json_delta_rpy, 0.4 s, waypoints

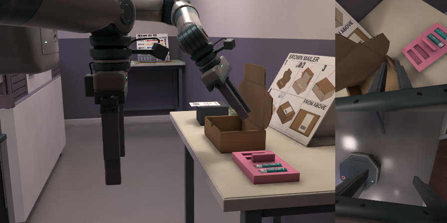R 322 -412 127, 0 0 -100, 0 -100 0, 128. L 665 -10 123, 58 -2 -82, -39 -88 -26, 24. Base. Camera 375 -1050 350, 6 98 -20, 100 -7 -2

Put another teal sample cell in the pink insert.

{"right": {"position": {"x": -0.1, "y": 0.2, "z": 0.2}}, "left": {"position": {"x": -7.0, "y": 169.5, "z": 10.6}, "rotation": {"roll": 13.6, "pitch": 16.9, "yaw": -20.2}}, "base": {"forward": 0.0, "left": 0.1, "turn_left": 0.0}}
